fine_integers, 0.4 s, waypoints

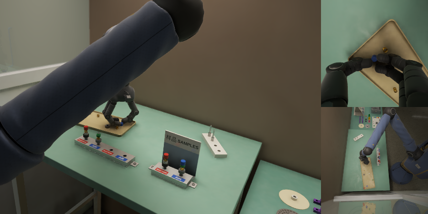R 592 -637 11, 0 0 -100, -14 99 0, 6, tips 0 -16 158, 15 14 160, -15 12 158. Base. Camera -394 -479 501, 88 -30 -37, -28 -95 9
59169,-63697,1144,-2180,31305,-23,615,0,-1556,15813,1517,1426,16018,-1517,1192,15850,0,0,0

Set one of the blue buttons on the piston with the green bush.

56548,-61852,5095,-3730,31123,-13,0,0,-1333,15689,1517,1060,15888,-1517,1109,15861,2,-3,-2
